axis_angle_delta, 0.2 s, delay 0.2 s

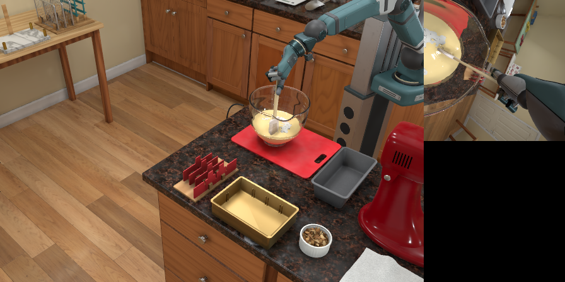R -43 -747 1193, -65 -55 -53, 73 -65 -21, 0, tips 66 95 79, 23 46 58, 5 45 54. Base. Camera 968 -1634 1915, -66 45 -60, 55 83 1

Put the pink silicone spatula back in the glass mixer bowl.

position: -2.5 -0.3 4.8; rotation: -0.20 0.96 0.21 4.7; thumb: -0.2 0.1 0.0; index: 0.0 0.1 -0.1; middle: 0.0 0.1 -0.1
base: 0.0 0.0 0.0
